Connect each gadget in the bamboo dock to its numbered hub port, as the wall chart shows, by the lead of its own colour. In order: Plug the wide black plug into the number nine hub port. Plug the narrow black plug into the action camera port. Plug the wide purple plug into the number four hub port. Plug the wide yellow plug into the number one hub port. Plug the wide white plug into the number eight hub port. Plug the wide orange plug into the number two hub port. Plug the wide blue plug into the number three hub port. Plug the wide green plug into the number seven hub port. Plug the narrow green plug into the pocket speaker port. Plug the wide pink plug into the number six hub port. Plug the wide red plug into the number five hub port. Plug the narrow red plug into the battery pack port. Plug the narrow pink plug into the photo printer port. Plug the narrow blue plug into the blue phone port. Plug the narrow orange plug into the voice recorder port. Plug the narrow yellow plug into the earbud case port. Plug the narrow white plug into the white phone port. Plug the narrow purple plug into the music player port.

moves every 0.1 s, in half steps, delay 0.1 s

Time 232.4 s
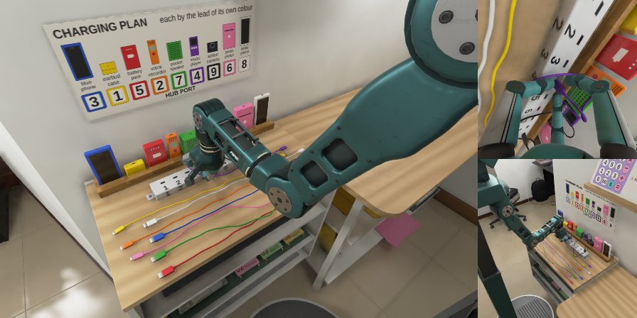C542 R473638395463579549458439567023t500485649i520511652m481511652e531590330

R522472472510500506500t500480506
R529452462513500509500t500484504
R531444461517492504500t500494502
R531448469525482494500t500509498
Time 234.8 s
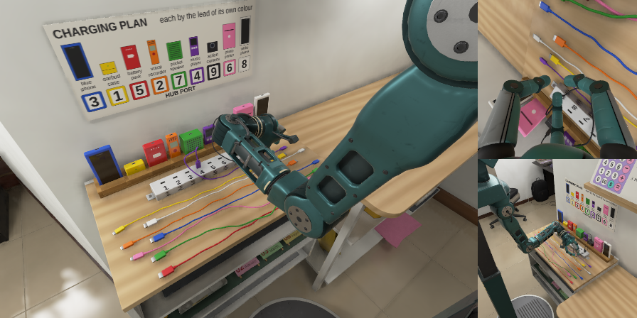C542 R531628408535581548427555459027t500478652i519511652m481511652e539593322

R516526514496486470500
R511520510496490478500
R505512505499494488500
R502506501
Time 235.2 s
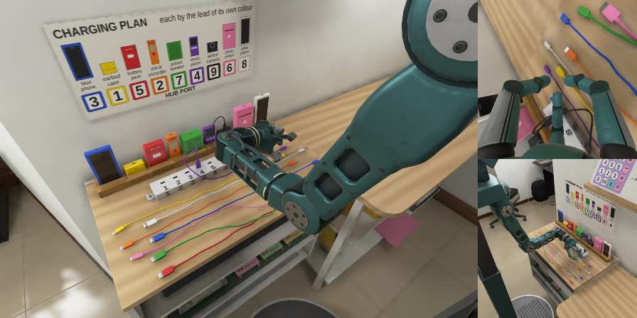C542 R535634412548573549447568449027t500478652i519511652m481511652e538593324

hold
R500500500500500500500
R500500500
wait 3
R508506506499500502500t500501500i499499500m501499500
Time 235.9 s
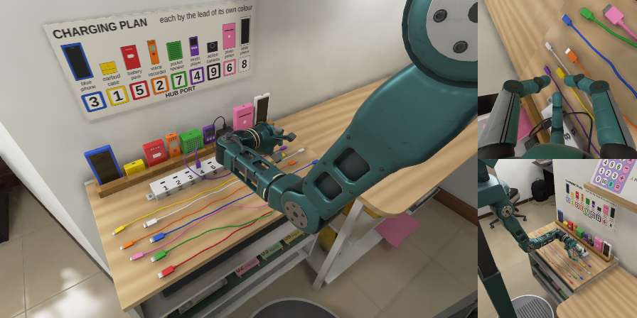C542 R535635412549572549449570449027t500478652i519511652m481511652e538593324

R514512515495498503500t500504498i496498498m504497498
R520518524493498506500t500502500i499499500m502499500
R523522525492496508500t500502499i498499499m502499499
R522522521492496508500t500501500i498499499m502499499
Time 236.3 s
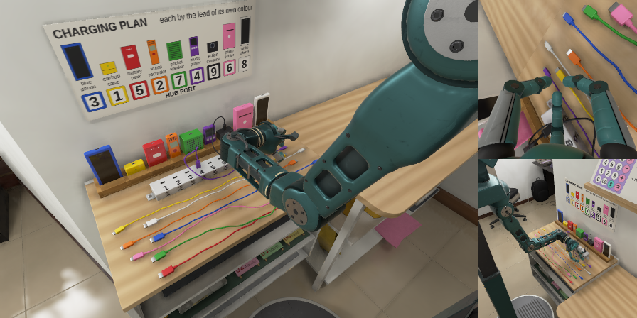C542 R538637415547575547448567446022t500481651i517510651m484509651e539593325

R517520516493498506500t500499500i500500501m500500501
R511518512t500502499i498499499m503498499
R506516507t500501500
R499512504t500500501i500500501m499500501
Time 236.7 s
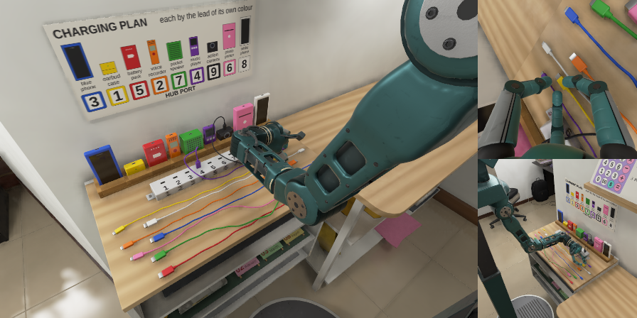C542 R542642419543579544446561442021t500481651i516509652m484509652e540592327

R495508503502500500500t500499500i499499500m501500500
R495504503t500501500i498499500m502499500
R497504503502500500500t500500501i501500501m499501501
R499504502t500500501
